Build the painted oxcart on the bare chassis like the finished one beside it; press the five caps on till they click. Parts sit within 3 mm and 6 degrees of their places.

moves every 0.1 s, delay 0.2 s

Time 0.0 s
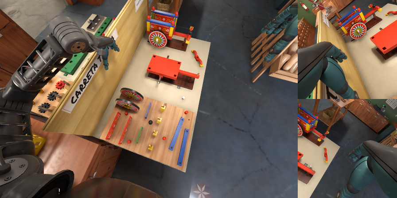C569 R591560319500600500533500595096t515488623i521606624m504606625r487607622e622561230 L458605345501600500468501405096t515512623i521394624m504394625r487393622e378594279 E519569

hold
L503492499
L508479497
L510465495500502500500
L507455492500504500500
L490455489500508500500
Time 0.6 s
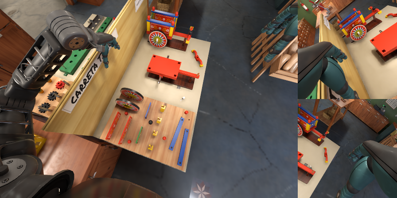C569 R591560319500600500533500595096t515488623i521606624m504606625r487607622e621561230 L461597344501600500467501406096t515512623i521394624m504394625r487393622e381593283 E519569

L470461486500513500500
L456465483499517500500
L453466482499519500500
L454466483500519500500e474483473
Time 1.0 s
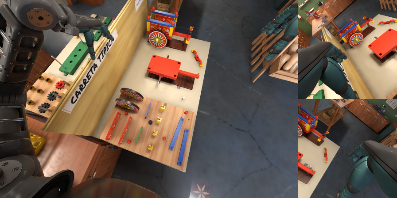C569 R591560319500600500533500595096t515488623i521606624m504606625r487607622e622561230 L450579338501600500450501413096t515512623i521394624m504394625r487393622e375585280 E519569

L456467483500518500500e483489480
L464469487499514500500e491490490
L477471492499510500500e494483496
L488479496e495482497
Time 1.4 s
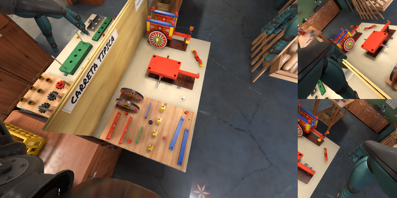C569 R591560319500600500533500595096t515488623i521606624m504606625r487607622e622561230 L433566331501600501431501427096t515512623i521394624m504394625r487393622e367580272 E519569

Le496490496
L499499500500500500500
hold
hold
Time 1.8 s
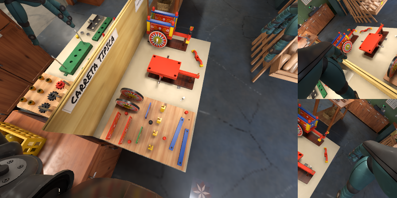C569 R591560319500600500533500595096t515488623i521606624m504606625r487607622e622561230 L429559330501600500427501432096t515512623i521394624m504394625r487393622e365574270 E519569

B500500503
B500500512
B500500523
B500500535
B500500546
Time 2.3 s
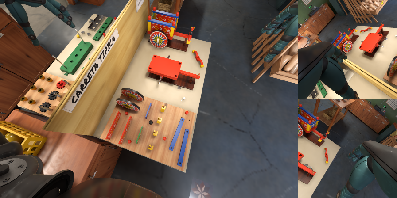C569 R592560319500600500533500595096t515488623i521606624m504606625r487607622e621561230 L429559330501600500427501432096t515512623i521394624m504394625r487393622e365575270 E519569

B500500555
B500500563
B500500569
B500500574
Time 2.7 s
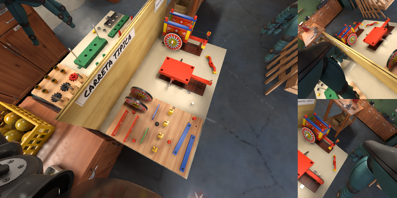C569 R591560319500600500533500595096t515488623i521606624m504606625r487607622e622561230 L429559330501600500427501432096t515512623i521394624m504394625r487393622e365575270 E519569

B500500577
B500500578
B500500577
B500500574
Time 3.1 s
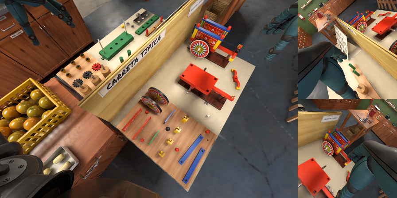C569 R591560319500600500533500595096t515488623i521606624m504606625r487607622e620561234 L429559330501600500427501432096t515512623i521394624m504394625r487393622e363575266 E519569

B500500569
B500500563
B500500555
B500500546
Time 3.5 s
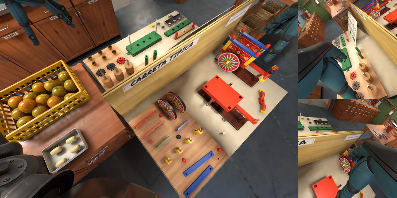C569 R591560319500600500533500595096t515488623i521606624m504606625r487607622e622561230 L429559330501600500427501432096t515512623i521394624m504394625r487393622e365575270 E519569

B500500536
B500500525
B500500513
hold
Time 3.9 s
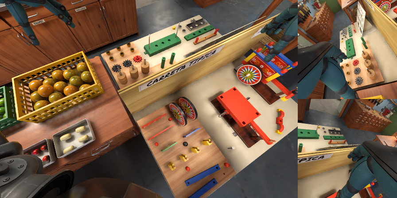C569 R591560319500600500533500595096t515488623i521606624m504606625r487607622e622561230 L429559330501600500427501432096t515512623i521394624m504394625r487393622e365575270 E519569

hold
hold
hold
E498500
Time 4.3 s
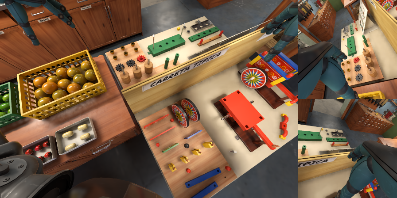C569 R591560319500600500533500595096t515488623i521606624m504606625r487607622e622561230 L429559330501600500427501432096t515512623i521394624m504394625r487393622e365575270 E519569

E484497
E458491
E424484
E393477
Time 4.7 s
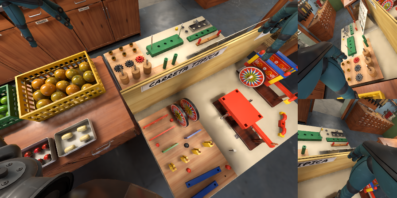C568 R586560324500600500527500596096t515488623i521606624m504606625r487607622e622561237 L423559325501600500431501428096t515512623i521394624m504394625r487393622e363575261 E515568

E369472
E355469
E354469
E366471
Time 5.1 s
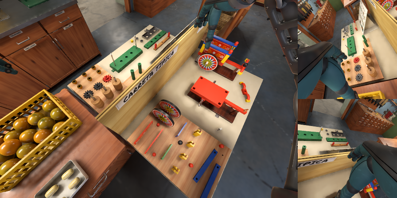C562 R532562351500600500476500597096t515488623i521606624m504606625r487607622e606563293 L390561272501600501475501403096t515512623i521394624m504394625r487393622e369576187 E486562

E389476
E422483
hold
hold
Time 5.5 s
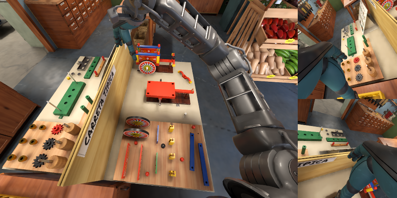C556 R470564349500600500431500573096t515488623i521606624m504606625r487607622e563565335 L385563209500600501526501404096t515512623i521394624m504394625r487393622e409578125 E456555

hold
hold
hold
hold
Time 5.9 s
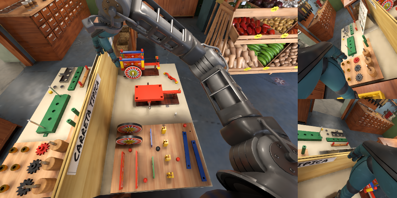C555 R463564346500600500427500568096t515488623i521606624m504606625r487607622e556565338 L387563202500600501533501406096t515512623i521394624m504394625r487393622e417579119 E452555

hold
Rt502501500i500502499
Rt527518502i501506497m500506499r500502499
Rt554548492i503523487m500519496r499511496
Rt557576473i505533478m500534487r497525488
Rt526589455i505533474m500534484r496529483
Rt490573458i503522480m501527482r497520487
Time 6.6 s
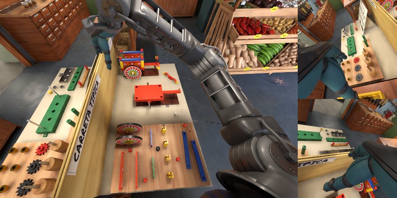C555 R463564346500600500427500568087t556516622i523616619m504619623r487613619e556565338 L387563202500600501533501406096t515512623i521394624m504394625r487393622e417579119 E452555

Rt478543474i501509490r498510492
Rt489515490i500500499r499505495
Rt493501503i501497503m500483512r500497502
Rt493491512i502486511m500429521r502458518
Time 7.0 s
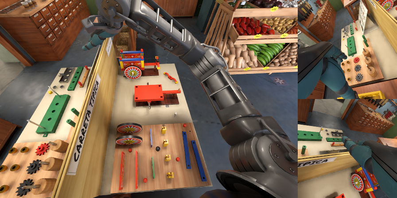C555 R463564346500600500427500568030t561601575i526640601m505652604r483640603e556565338 L387563202500600501533501406096t515512623i521394624m504394625r487393622e417579119 E452555

Rt485485516i503481513m500394488r505410502
Rt478482513i503482512m501412450r507406458
Rt479487507i501487506m500457441r506441441
Rt488490504
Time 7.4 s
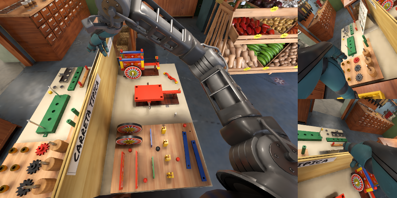C555 R463564346500600500427500568000t550590590i528621617m505561613r486572617e556565338 L387563202500600501533501406096t515512623i521394624m504394625r487393622e417579119 E452555

Rt495497500i500498500m500500489r500500486
Rt499497501i500499500m500501497r500501494
hold
R499501499499500501500i501503498m500500499
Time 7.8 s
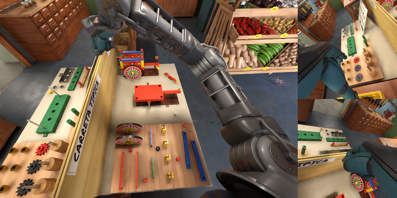C555 R463564346500600500427500568000t533580594i528608623m505540565r490537562e556565338 L387563202500600501533501406096t515512623i521394624m504394625r487393622e417579119 E452555

R496503496497500502500
R492506493494499503500
R489508490491499504500
R486510487488499506500i500504498e499506500
